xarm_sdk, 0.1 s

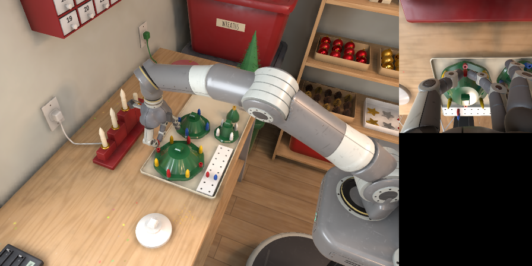R 739 -16 81, 0 0 -100, -5 -100 0, 6, tips 0 -16 175, 30 95 176, 0 13 177, -30 97 176. Camera 322 626 896, 26 -65 -72, -92 -40 3
arm.set_servo_cartesian([738.9, -15.6, 81.2, -179.8, 0.1, -2.7])
arm.set_gripper_position(36)
arm.move_thumb(0.0, -16.3, 175.1)
arm.move_index(30.3, 95.3, 176.1)
arm.move_middle(0.0, 13.5, 177.4)
arm.move_ring(-30.3, 97.4, 175.6)

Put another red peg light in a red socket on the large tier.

arm.set_servo_cartesian([739.0, -15.5, 80.1, -179.8, 0.0, -2.9])
arm.set_gripper_position(0)
arm.move_thumb(0.0, -9.9, 172.5)
arm.move_index(30.3, 94.9, 176.3)
arm.move_middle(0.0, 3.8, 173.7)
arm.move_ring(-30.3, 97.4, 175.7)
